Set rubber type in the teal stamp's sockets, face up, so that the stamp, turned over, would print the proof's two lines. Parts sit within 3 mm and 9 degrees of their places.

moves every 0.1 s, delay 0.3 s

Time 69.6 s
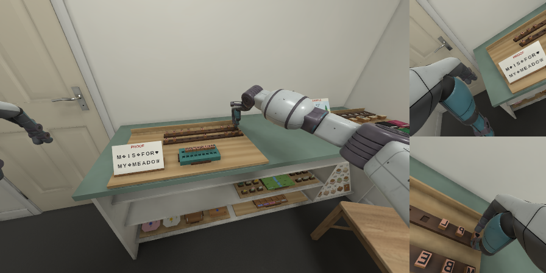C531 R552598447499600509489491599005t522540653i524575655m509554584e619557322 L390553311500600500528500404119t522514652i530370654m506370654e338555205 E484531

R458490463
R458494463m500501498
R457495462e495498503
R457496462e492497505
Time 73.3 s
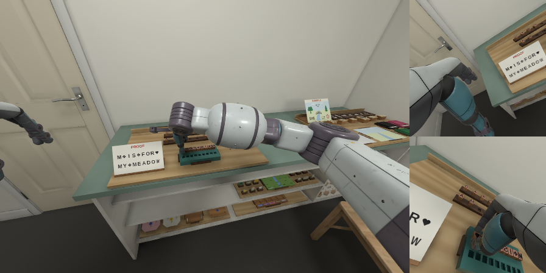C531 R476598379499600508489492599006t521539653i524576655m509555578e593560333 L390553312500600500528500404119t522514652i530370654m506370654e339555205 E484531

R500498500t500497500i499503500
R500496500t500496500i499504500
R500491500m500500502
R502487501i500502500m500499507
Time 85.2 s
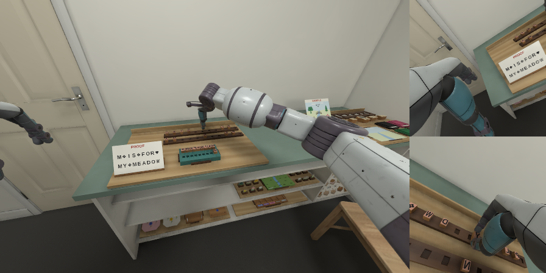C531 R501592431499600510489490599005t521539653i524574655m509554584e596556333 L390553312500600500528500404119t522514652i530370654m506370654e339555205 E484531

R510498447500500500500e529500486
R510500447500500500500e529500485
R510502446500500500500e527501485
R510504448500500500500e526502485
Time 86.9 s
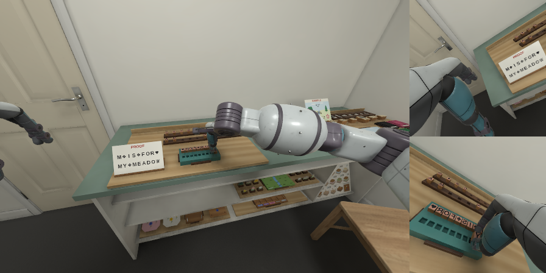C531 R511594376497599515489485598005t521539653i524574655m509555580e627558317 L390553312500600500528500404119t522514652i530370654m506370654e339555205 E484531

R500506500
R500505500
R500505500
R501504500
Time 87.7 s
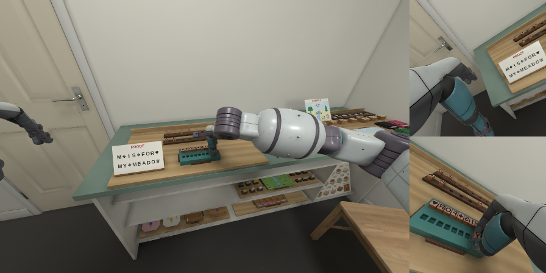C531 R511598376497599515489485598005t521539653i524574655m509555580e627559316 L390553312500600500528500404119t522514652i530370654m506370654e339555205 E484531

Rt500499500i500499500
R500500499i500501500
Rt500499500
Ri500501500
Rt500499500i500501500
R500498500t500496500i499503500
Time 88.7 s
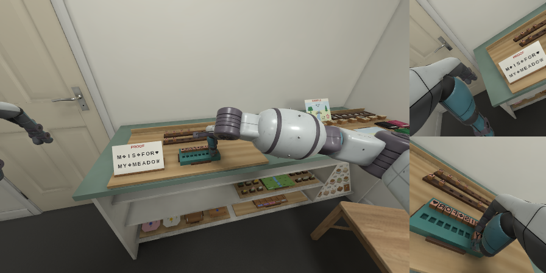C531 R511597376497599515489485598011t521535653i523578655m509555580e627559316 L390553312500600500528500404119t522514652i530370654m506370654e339555205 E484531

R480487519i500501500m500500509e477492516
R470491528499500500500e468496521
R465495533m500500506e460498523
R462497535499500499500
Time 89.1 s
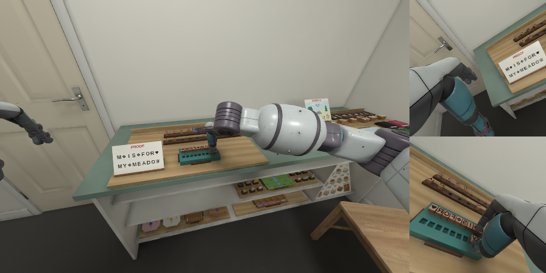C531 R509593377497599515489485598012t521535653i523581655m509554584e625558318 L390553312499600500528500404119t522514652i530370654m506370654e338555205 E484531

R462498536m500500502
R462499536500500500500
R462500536500500500500e458499516
R462501536500500500500e456496515
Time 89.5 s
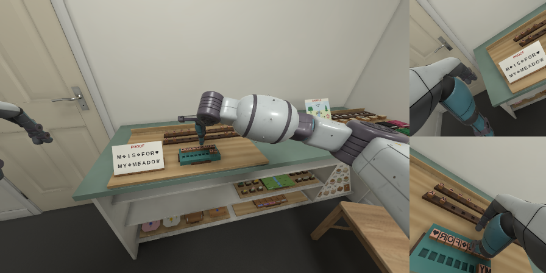C531 R496590390498599513489487599013t521535653i523581655m509554591e610556327 L390553312499600500528500404119t522514652i530370654m506370654e339555205 E484531

R462501536500500500500e455496513
R462503536500500500500e454498511
R462503536500500500500e453498509
R463505535e453499507
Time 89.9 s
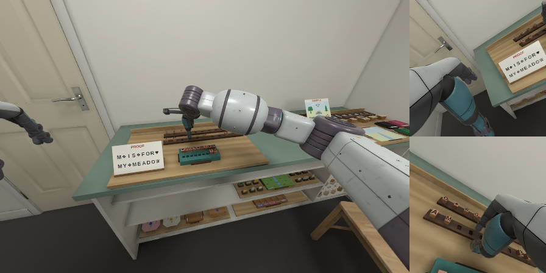C531 R480590405499599511489489599013t521535653i523581655m509554592e592555334 L390553312499600500528500404119t522514652i530370654m506370654e339555205 E484531

R466506533500500500500e454499505
R473508526e462501503
R480510519e472503501
R490513511501500501500e486505500
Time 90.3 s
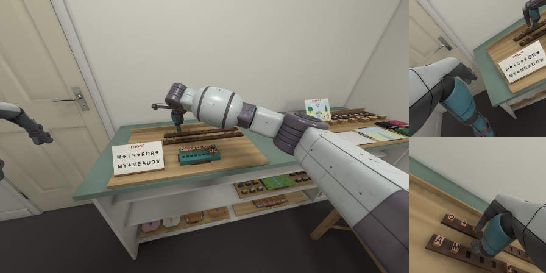C531 R463592421499600509489491599013t521534653i523581655m509554592e566554338 L390553312499600500528500404119t522514652i530370654m506370654e339555205 E484531

R497516504
R501517500
R501515500
R500509501
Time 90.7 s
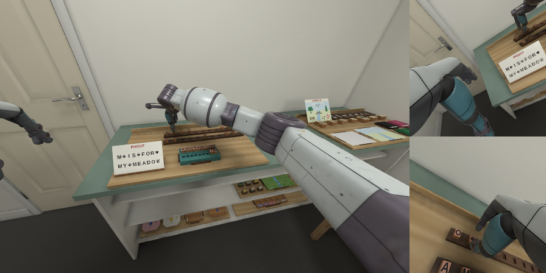C531 R456596428499600508489492599013t521534653i523581655m509554592e559556339 L390553312499600500528500404119t522514652i530370654m506370654e339555205 E484531

hold
R500500499
hold
Rt500501500i500498500
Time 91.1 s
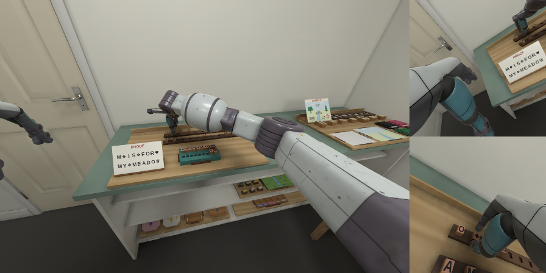C531 R456601428499600509489491599013t521534653i523581655m509554592e559558338 L390553312500600500528500404119t522514652i530370654m506370654e339555205 E484531

Rt500504500i500495500
hold
Rt500504500i500495500
Rt500504500i500495500
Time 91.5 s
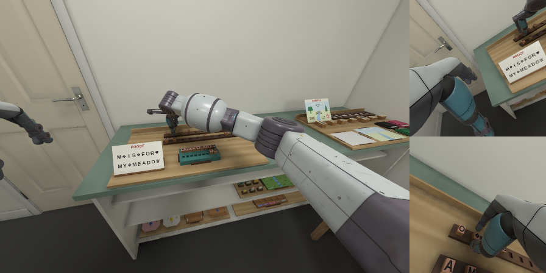C531 R456601428498600509489491599012t521535653i523580655m509554592e559558338 L390553312500600500528500404119t522514652i530370654m506370654e338555205 E484531

Rt500499500i500499500
Rt501503499i501495498m500500499
Rt501507498i501492497m500500496
R500500500t501511497i501490497
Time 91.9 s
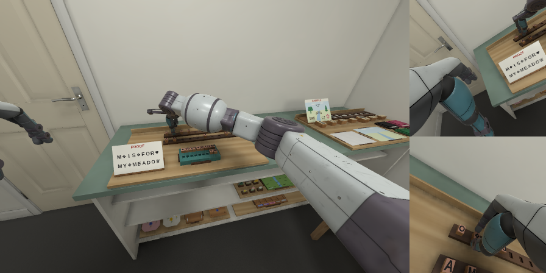C531 R456601428498600509489491599006t521538653i523576656m509554592e559558338 L390553312500600500528500404119t522514652i530370654m506370654e339555205 E484531

R500496500m500500496
R501490499m500500496
R505482495m500500496
R511478489501500500500m500500496
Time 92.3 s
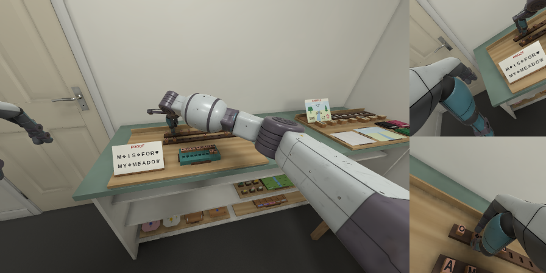C531 R456601428499600509489491599006t521539653i524574654m509554589e559558338 L390553312500600500528500404119t522514652i530370654m506370654e339555205 E484531

R521477479m500500496e531491499
R529481469e542493497
R535486464500500500500m500500496e547496495
R536492462500500500500e549501492
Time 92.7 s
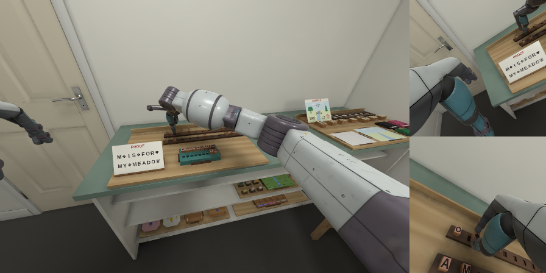C531 R459594425499599510489490599005t521539653i524574655m509554584e566555338 L390553312500600500528500404119t522514652i530370654m506370654e339555205 E484531

R536496462500500500500e548501490
R537498462500500500500m500501498e547503488
R537499461500500500500e544502487
R537500461500500500500e544501485
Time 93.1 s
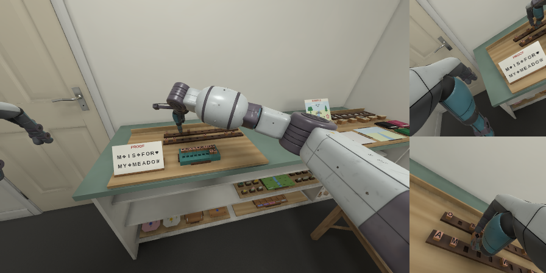C531 R471588412498599512489488599005t521539653i524574655m509555580e581554337 L390553312500600500528500404119t522514652i530370654m506370654e338555205 E484531

R537502461e544501483
R537504462500500500500e541501482
R535507463e539502481
R533508465e537504480
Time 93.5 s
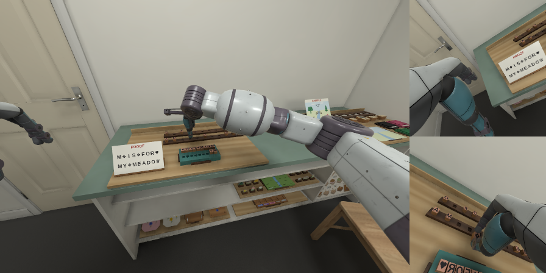C531 R486588396497599514489486598006t521539653i524574655m509556578e600555331 L390553312500600500528500404119t522514652i530370654m506370654e338555205 E484531

R527510472500500500500e528502483
R519511480e521503487
R509511490
R503509497
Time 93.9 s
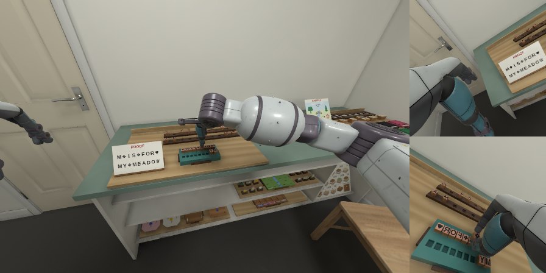C531 R501590381497599515489485598006t521539653i524574655m509556578e617556323 L390553312500600500528500404119t522514652i530370654m506370654e338555205 E484531

hold
hold
hold
R500503500
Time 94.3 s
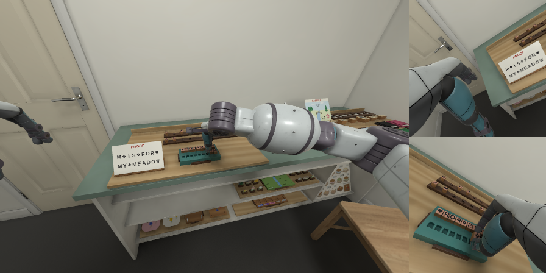C531 R506593376497599516489484598006t521539653i524574655m509556578e623558319 L390553311500600500528500404119t522514652i530370654m506370654e338555205 E484531

R501507500
R501508500
R500506500
R500505500
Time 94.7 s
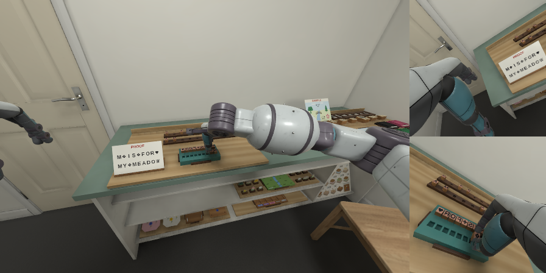C531 R506594376497599515489485598006t521539653i524574655m509556578e623558319 L390553312500600500528500404119t522514652i530370654m506370654e339555205 E484531

R500504500
R500503500
hold
hold
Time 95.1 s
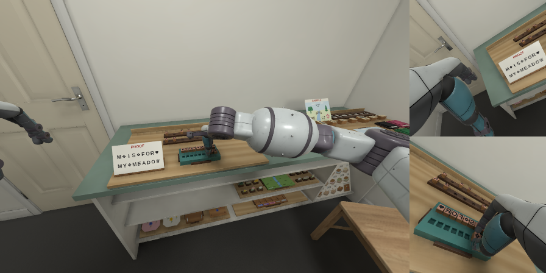C531 R506597376497599515489485598006t521539653i524574655m509556578e623560319 L390553311500600500528500404119t522514652i530370654m506370654e339555205 E484531

hold
Rt501505499i501495499
R500500499t500499500i500499500
Ri500501500
Rt500499500
Rt500499500i500501500
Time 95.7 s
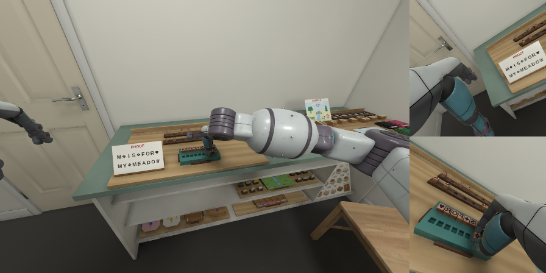C531 R506597376497599515489485598006t521539653i524575655m509556578e623560319 L390553311500600500528500404119t522514652i530370654m506370654e339555205 E484531

R500499500i500501500
R500498500t500497500i499503500
R500495500
R500491500i499503500m500500502
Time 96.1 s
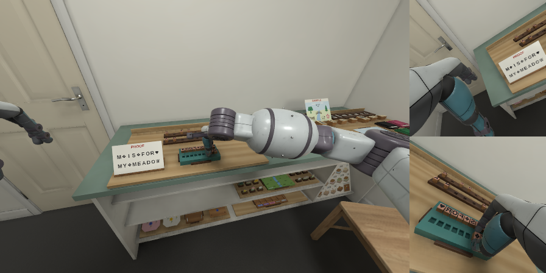C531 R506598375497599515489485598009t521537653i524576655m509556578e623560319 L390553311500600500528500404119t522514652i530370654m506370654e339555205 E484531

R498487501t501500500i500502500m500499509
R489485508i500502500m500498509e487492509
R477487517499500499500m500499505e475493516
R465491526m499500503e462495522
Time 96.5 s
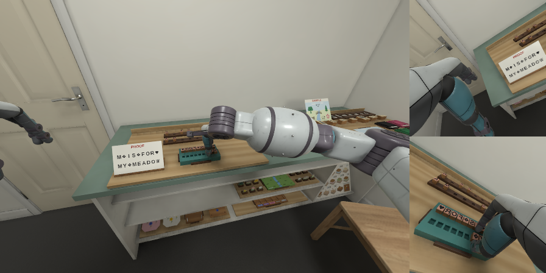C531 R506595375497599515489485598013t521534653i523580655m509555579e623559319 L390553311500600500528500404119t522514652i530370654m506370654e339555205 E484531

R458495531498500499500m499500503e456499523
R455498533e453500522
R455499533499500500500m500500503e452498520
R456501532m500500503e452498517
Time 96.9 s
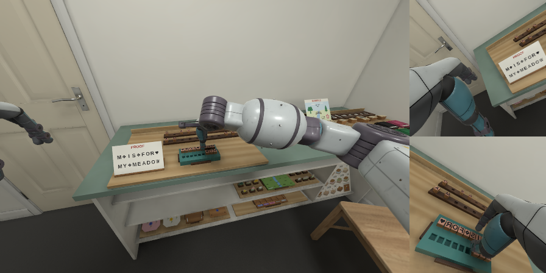C531 R498591382498599514489486598012t522535653i523581655m509554587e614557325 L390553312499600500528500404119t522514652i530370654m506370654e338555205 E484531

R456502533500500500500e451499515
R457504532499500500500m500501502e452501512
R459507530e453501510
R466509525500500500500e462501506
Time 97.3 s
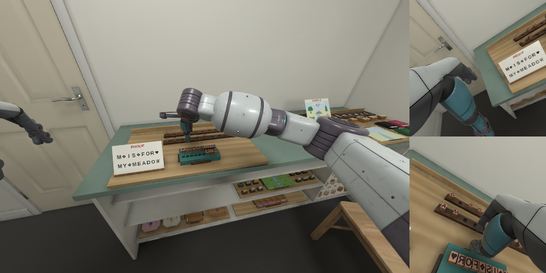C531 R477590396499599511489489599012t522535653i523582655m508554591e589556335 L390553312499600500528500404119t522514652i530370654m506370654e339555205 E484531

R476512518500500500500
R488514510
R497516504
R501516501
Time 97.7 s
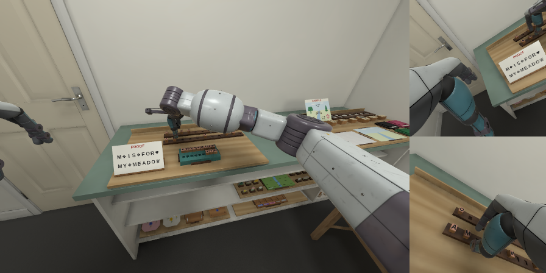C531 R462593408499600508489492599013t522535653i523581655m508554593e572556338 L390553312499600500528500404119t522514652i530370654m506370654e339555205 E484531

R501515500
R500509499
hold
R500500500
